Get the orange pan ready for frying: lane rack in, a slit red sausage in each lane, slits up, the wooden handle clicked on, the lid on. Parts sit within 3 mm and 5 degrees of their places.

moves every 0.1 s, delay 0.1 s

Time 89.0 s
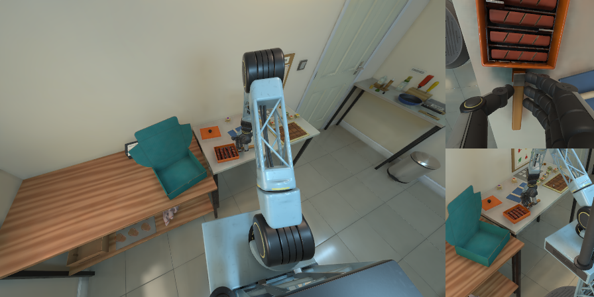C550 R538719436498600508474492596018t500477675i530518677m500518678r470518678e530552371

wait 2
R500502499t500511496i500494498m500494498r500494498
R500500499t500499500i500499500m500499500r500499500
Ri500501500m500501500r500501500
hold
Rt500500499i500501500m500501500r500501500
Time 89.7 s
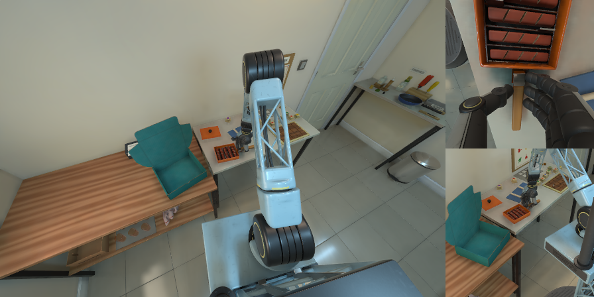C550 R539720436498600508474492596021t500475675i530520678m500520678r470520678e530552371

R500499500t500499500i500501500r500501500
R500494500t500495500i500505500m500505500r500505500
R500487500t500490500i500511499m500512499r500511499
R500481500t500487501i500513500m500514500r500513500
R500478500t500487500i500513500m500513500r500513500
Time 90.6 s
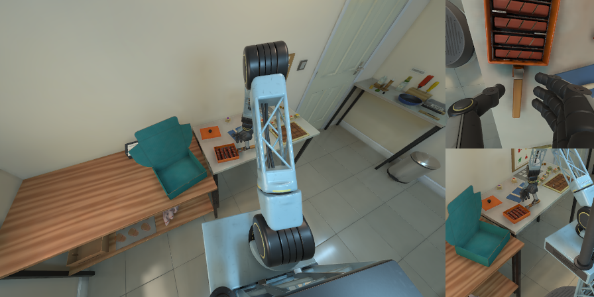C550 R539709436498600508474491596063t500455676i530542678m500541678r470542678e529545365

Rt500487500i500511500m500512500r500511500
Rt500487500i500511500m500512500r500511500
Rt500489500i500510500m500510500r500511500
Rt500494500r500507500
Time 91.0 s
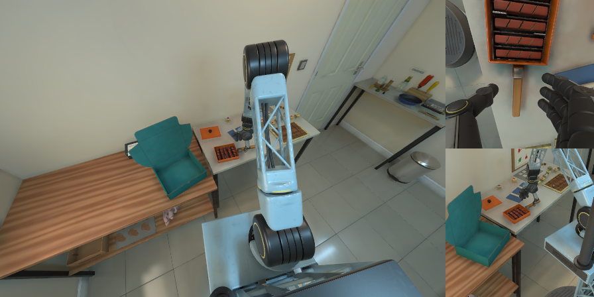C550 R539709436498600508474492596092t500441676i530555678m500556678r470555678e529545365

Rt500496500i500506500m500504500r500506500
Rt500492502i500518500m500508501r500516500
Rt500486503i500536496m500518502r500533496
Rt500477501i500545490m500524500r500544490
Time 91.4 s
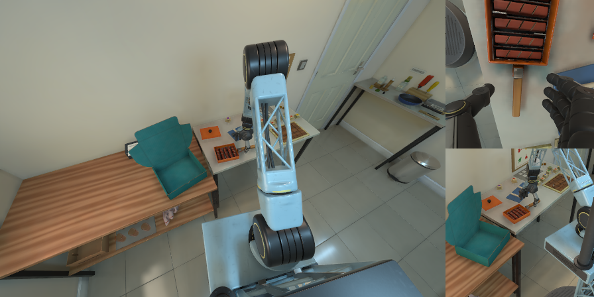C550 R539709436498600508474492596108t500433677i530570678m500564679r470569679e529545365

Rt500480500i500540485m500522499r500541485
Rt500487499i500525487m500513498r500528486
Rt500494499i500515489m500506499r500515490
Rt500495498i500510492r500510492
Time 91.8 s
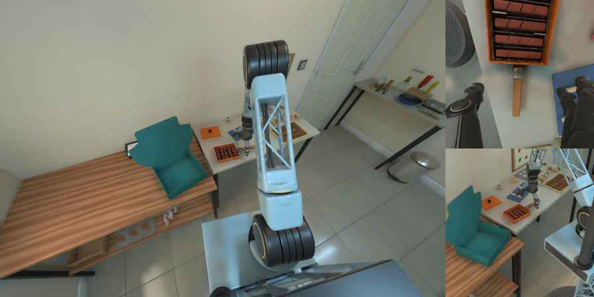C550 R539709436498600508474492596152t500412678i530616664m500589678r470616664e529545365

Rr500507494
R497498502500499500500t500500499m500497500
R492493506500498500500t500505499i500501499m500493500
R483490513500493500500t500509500m500491500
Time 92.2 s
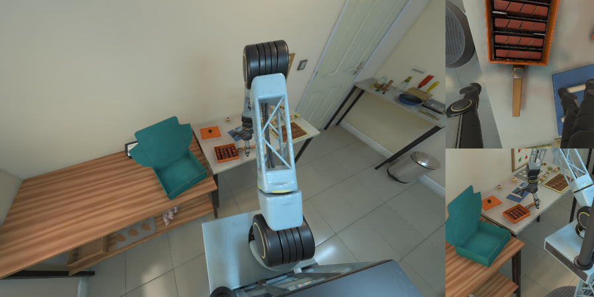C550 R538709436498600508473492596152t500410676i530624657m500588678r470624657e528545365

R473492522501484499500t500510500m500490500
R465496527501475499500t500510500m500490500
R460499530501471499500t500508500m500490500
R460499531501469499500t500507499m500490499e492516512
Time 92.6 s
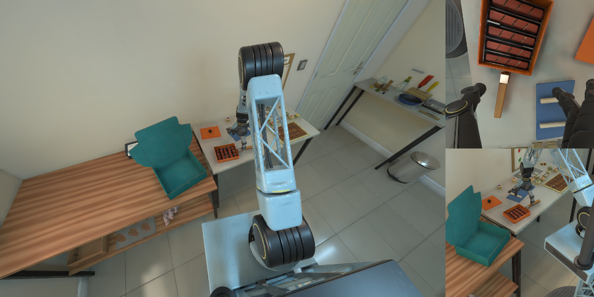C550 R526706446497600508448491585130t500422676i530625657m500575679r470624657e525548367

R460500531501469499500t500506499m500489499e493518513
R460500531502469500500t500506500m500489500e496519513
R461500531502469500500t500507500m500489500e499520514
R461499531502469500500t500508500m500489500e499522515
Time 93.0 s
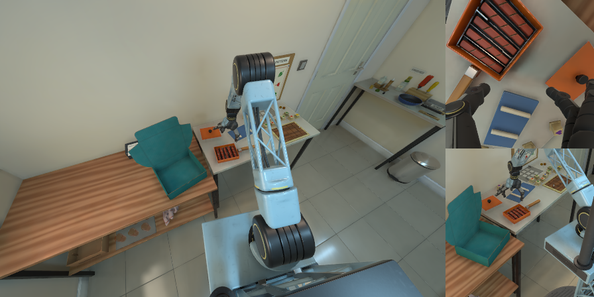C550 R508706459494600507415491553110t500429676i530625657m500562678r470624657e523557373

R460499531502469500500t500509500m500489500e499524515
R460501530502469501500t500509500m500489500e498528516
R460501531502469501500t500509500m500489500
R461503531502471501500t500509500m500488500
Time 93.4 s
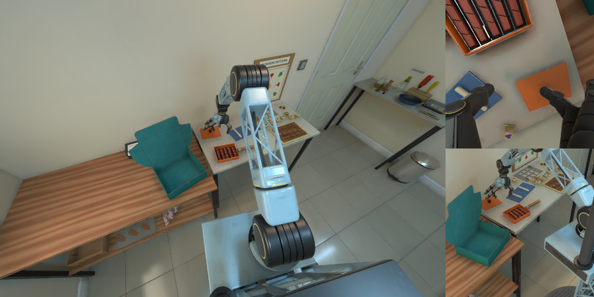C550 R491706473491599505401491508088t500438676i530625657m500549678r470624657e521569381

R460508531502476501500t500509500m500488500
R465516527502484501500t500509500m500495500
R476526518501492501500t500509500m500495500
R488528509t500510500
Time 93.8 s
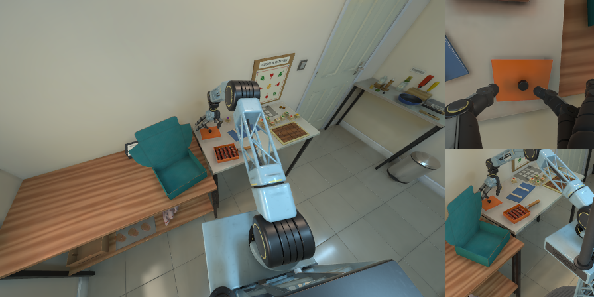C550 R476710485489599504403491477067t500448676i530625657m500538678r470624657e517588387

R496522503t500511500m500497500
R499513501t500512500
Rt500504499i500499501m500492498r500499501
Ri500501500m500499500r500501500
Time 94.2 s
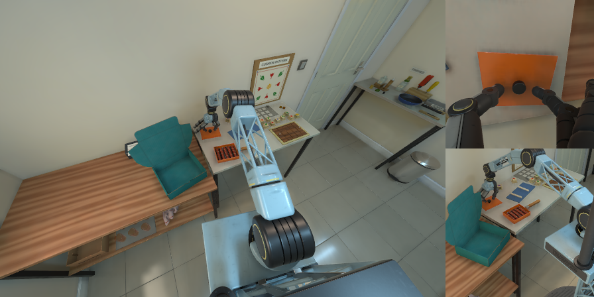C550 R474719487489599504403490476052t500460676i530625657m500535678r470624657e516593389

Rt500502500
Rt500505499i500499501m500496499r500499501
Rt500500501i500499501m500502500r500499501
Rt500502500
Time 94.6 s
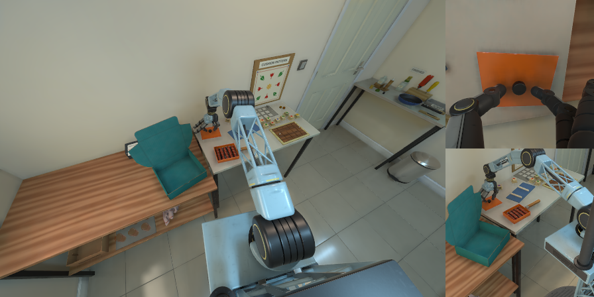C550 R474719487489599504403490476046t500462675i530624658m500531677r470624657e516593389

Ri500501499m500504501
hold
hold
R500502499t500502500m500498500
R500505499t500505500m500495500
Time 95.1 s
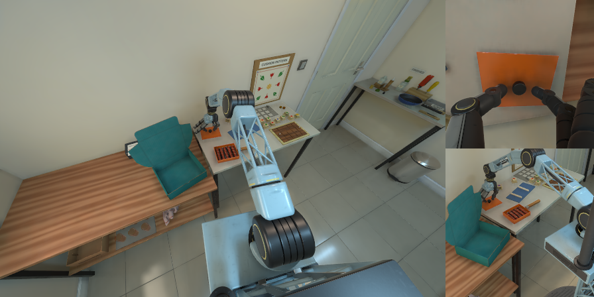C550 R474719487489599504403490476048t500463676i530623658m500534678r470624657e516593389

R500505500
R500503500t500505500m500495500
Rt500505500m500495500
Rt500505500
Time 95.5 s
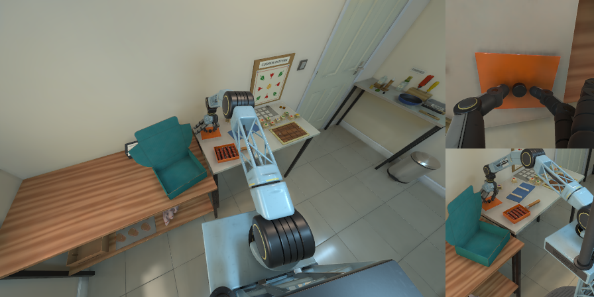C550 R474721486489599504403490476038t500468676i530623658m500529678r470624657e516594389

Rt500505500m500496500
Rt500505500m500496500
Rt500505500m500496500
Rt500501500m500496500
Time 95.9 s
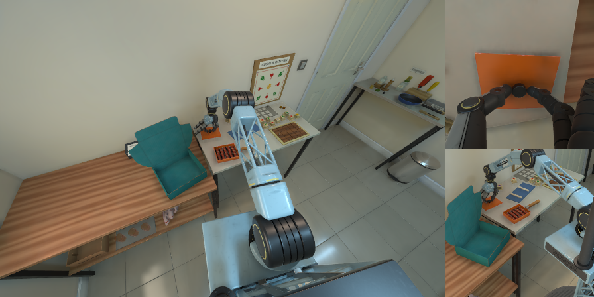C550 R474721486489599504403490476028t500473676i530623658m500524678r470624657e516594389

R500500500t500503499m500495499
R500499500t500511496i500498501m500482493r500497503
R501491500t500520492i500495504m500471487r500493506
R502480498t500523491i500492507m500468485r500493506
R505466492t500523491i500493505m500468485r500492506
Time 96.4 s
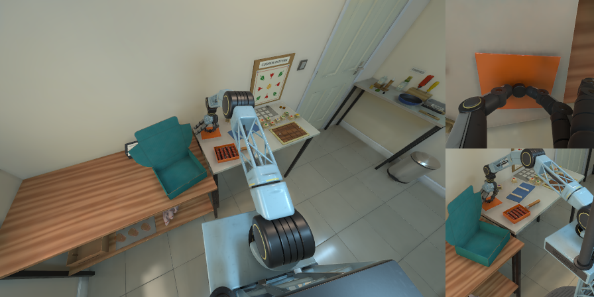C550 R474719486489599504403490476023t500475675i530616664m500521677r470620661e516591388

R510459483i500495504r500492506
R518465470i500495503r500492506
R525477459i500494504r500492505
R528489453r500492505
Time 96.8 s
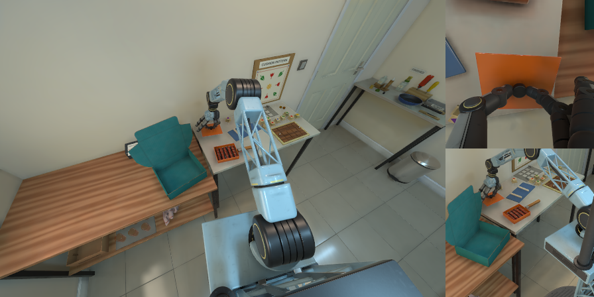C550 R479705477489599505403490476022t500475675i530609669m500521677r470611668e522570381

R529495452i500495503
R529499451r500494503
R530499451
R529499451499499500500i500497501r500495502e515471481
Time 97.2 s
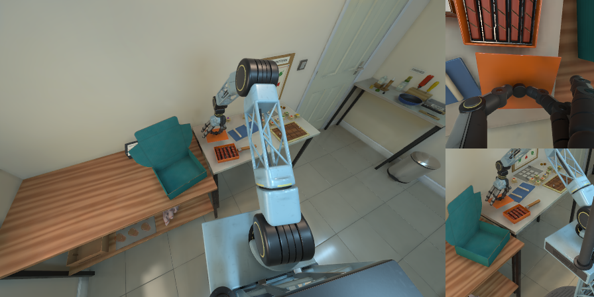C550 R491703456489599505403490476022t500475675i530604672m500521677r470603673e530554372

R529500452i500497501r500495502
R526504456i500497501r500495502
R523507462i500495502r500496502
R515510474
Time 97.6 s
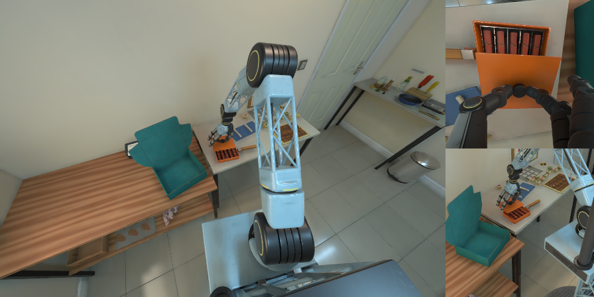C550 R503704436488599505404490475022t500475675i530600674m500521677r470597675e536544365

R508511486i500495502
R502507496
hold
R500499500499500500500
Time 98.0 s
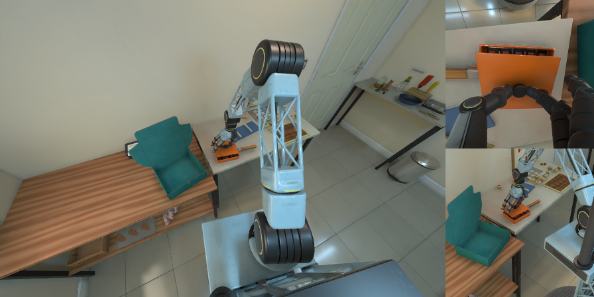C550 R506708431488599504404490476022t500475675i530595676m500521677r470595676e537545365

hold
R500499500
hold
hold
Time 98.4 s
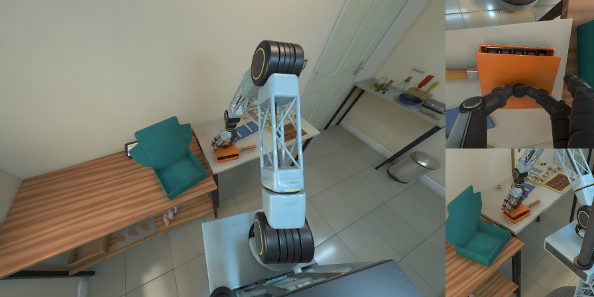C550 R506708431488599504404490476022t500475675i530595676m500521677r470595676e538545366

hold
R502504495500499499500
R504509490
R503511491
R502509495
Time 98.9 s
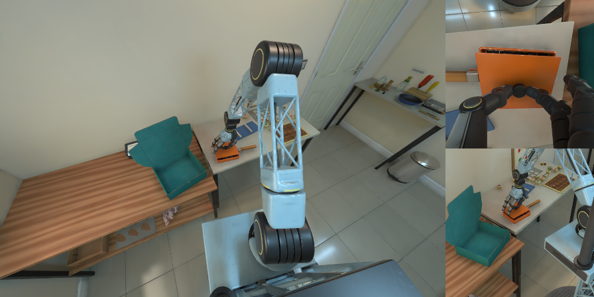C550 R507711428489599503404490475022t500475675i530595676m500521677r470595676e537546367

R501508498
R500507499
hold
hold
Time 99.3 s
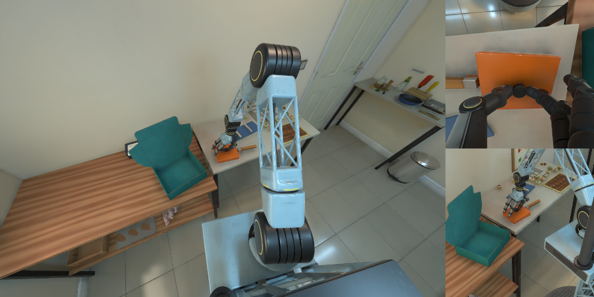C550 R507714428489599504404491475022t500476675i530595676m500521677r470595676e537547368

R500494500
R500486502500500500500
R499484506
R498488509
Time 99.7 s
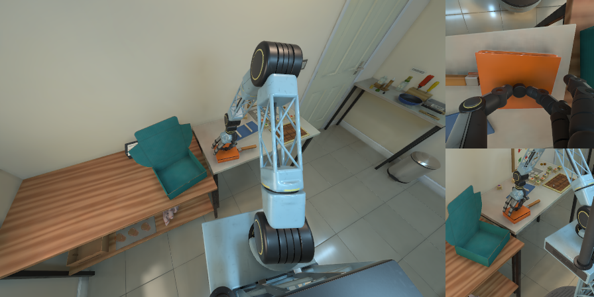C550 R507710429489599504404491475022t500476675i530595676m500521677r470595676e537545366

R498495507
hold
hold
R500498500
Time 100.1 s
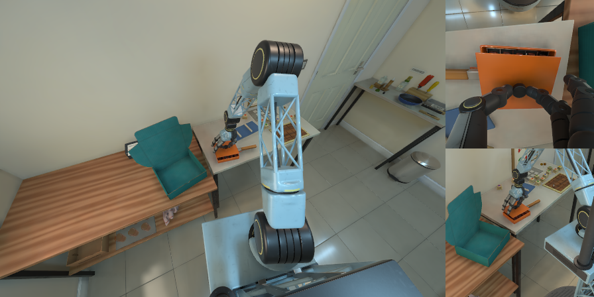C550 R506709431489599504404491475022t500476675i530595676m500521677r470595676e537545366

hold
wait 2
R501504495
R503509491
R503511492501499500500
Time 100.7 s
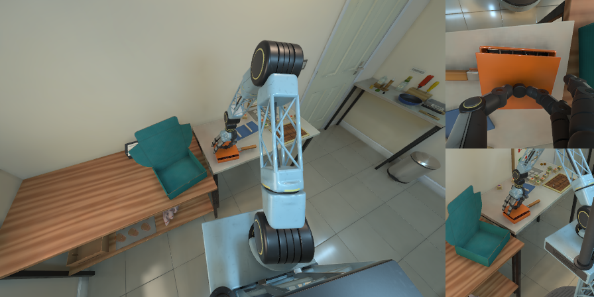C550 R507711429489599504404491475022t500476675i530595676m500521677r470595676e537545366

R501509496
R500507498500500500500
R500507500
hold
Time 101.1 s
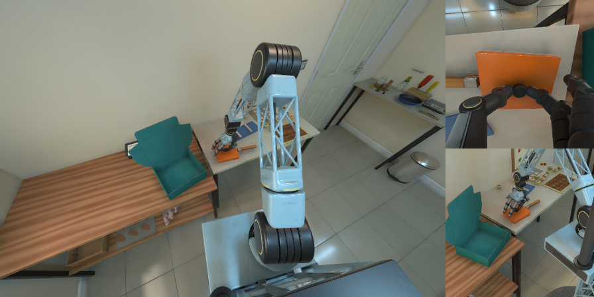C550 R507714428489599504404491474022t500476675i530595676m500521677r470595676e537547368

hold
hold
R500495501
R500487502
R498484506
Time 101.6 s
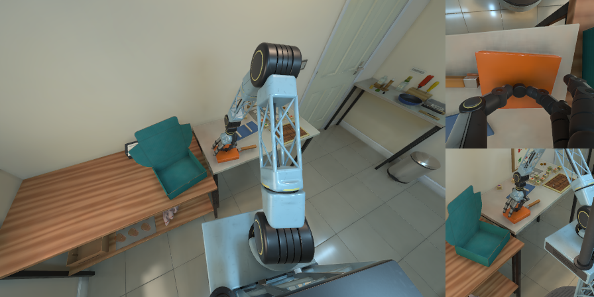C550 R507712428489599504404491474022t500476675i530595676m500521677r470595676e538546366

R497487509
R498494507
hold
hold
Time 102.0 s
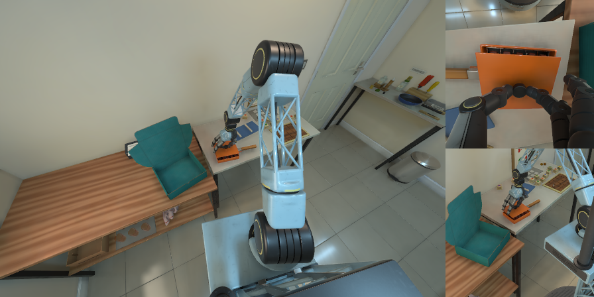C550 R507709431489599504404491474022t500476675i530595676m500521677r470595676e538545366

hold
hold
hold
hold
R501504495
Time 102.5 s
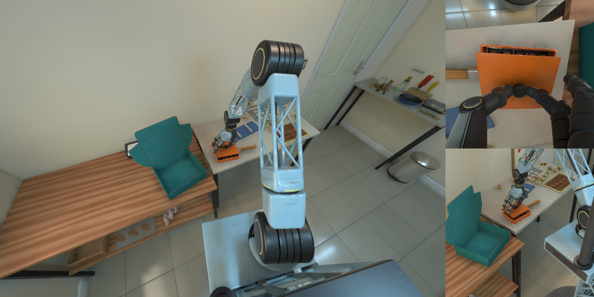C550 R507709431489599504404491474022t500476675i530595676m500521677r470595676e538545366

R502509491
R502510491
R501508495
R501508498
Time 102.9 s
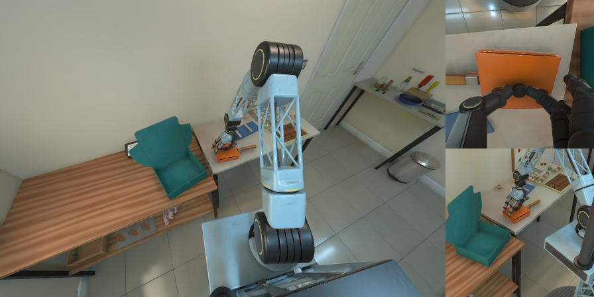C550 R507712428489599504404491474022t500476675i530595676m500521677r470595676e537546367

R501507500
R500504500
R500504500e497503502
Re497502502
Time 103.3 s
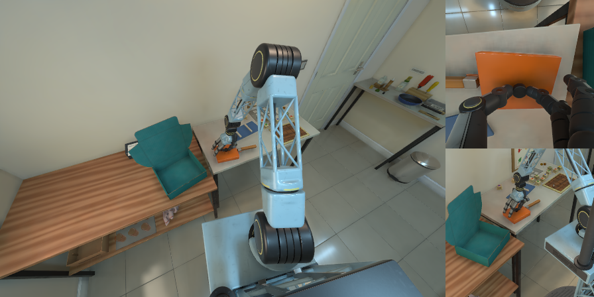C550 R507714428489599504404491474022t500476675i530595676m500521677r470595676e537547368

hold
Rt500516494m500475490
R501503500t500506498m500491497
R500501500t500499500m500500501
Rm500501500
R500501500t500499500
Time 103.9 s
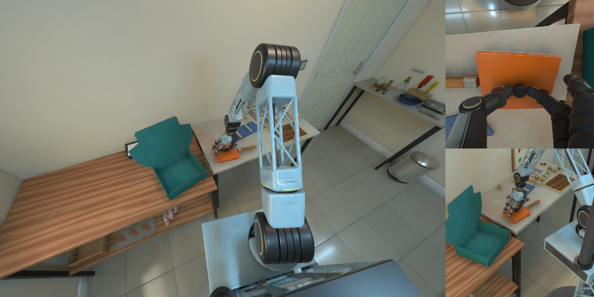C550 R507714428489599504404491474026t500474675i530595676m500523678r470595676e537547368

Rt500499500m500500499
R501498500t500497500m500502500
R501490500t500492500i500510495m500507500r500510495
R501479499t500489500i500517491m500512500r500519490
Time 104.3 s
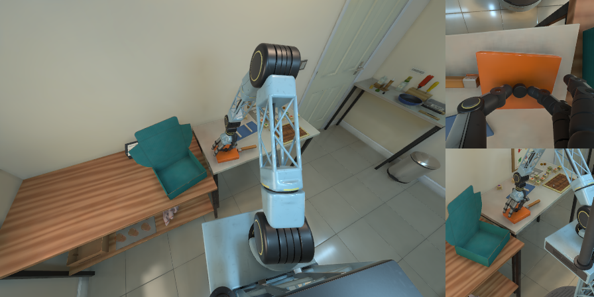C550 R507713428489599504404491474032t500471675i530596675m500526678r470597676e537546367

R501465496t500488500i500517491m500512500r500519489
R502456491t500488500i500516489m500512500r500515490
R504455483t500488500i500514490m500511500
R506462476i500511491r500506495
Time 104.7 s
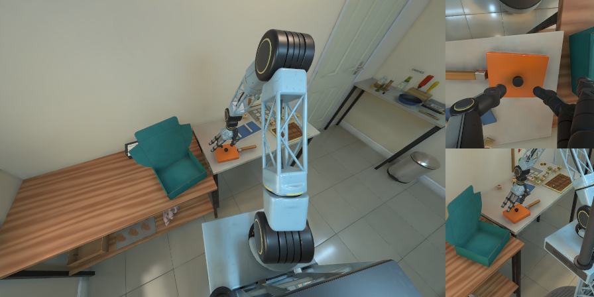C550 R508696424489599505404491474060t500458675i530618663m500541678r470617664e539534356

R505474477r500505496
R503485484r500505496
R502494493
Ri500501499r500504496
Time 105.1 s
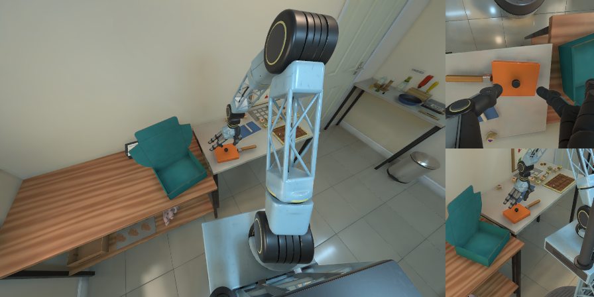C550 R510688417489599505404491474069t500453675i530624657m500545678r470622660e541527347

R500500500r500503497
hold
hold
hold
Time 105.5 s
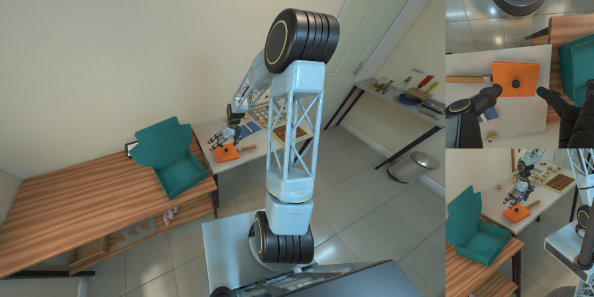C550 R510688417489599504404491474069t500453675i530625657m500545678r470624657e541528347

hold
hold
hold
hold
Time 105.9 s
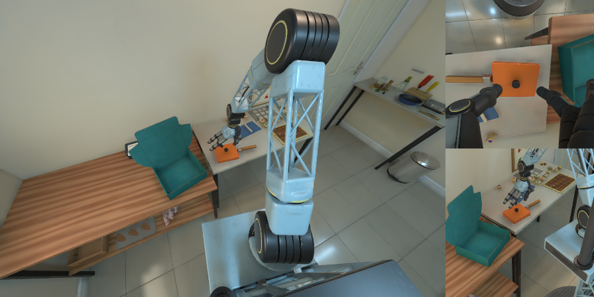C550 R510688417489599504404491474069t500452675i530625657m500545678r470625657e541528347

hold
hold
hold
hold
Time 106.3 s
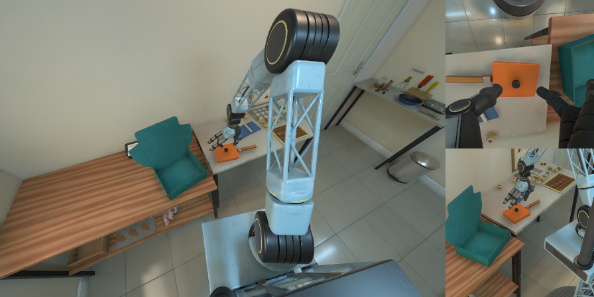C550 R510688417489599504404491474069t500452675i530625657m500545678r470625657e541528347

done
